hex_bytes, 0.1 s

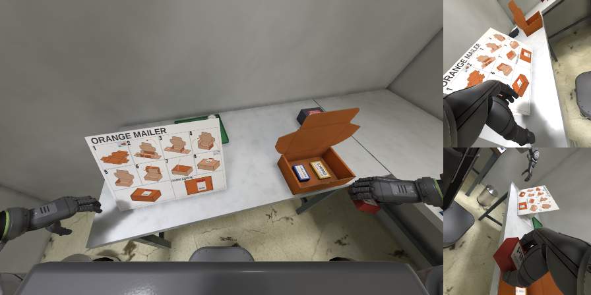R 426 446 156, 0 98 20, -97 -5 22, 40, tips 14 11 104, 17 64 106, 3 64 106, -10 64 102, -23 60 92. L -397 461 100, 0 100 0, -67 0 -74, 66, tips 12 0 105, 18 -79 105, 3 -78 105, -11 -79 102, -23 -80 90. Base. Head 0 52. Camera 1450, 0 78 62, 100 0 0

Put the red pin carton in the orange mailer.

6F07F88837D577C760AEE8008008008008008008008008008008008008008008008008008008008008002EB800800800800800800800800800800800800800800800800800800800800
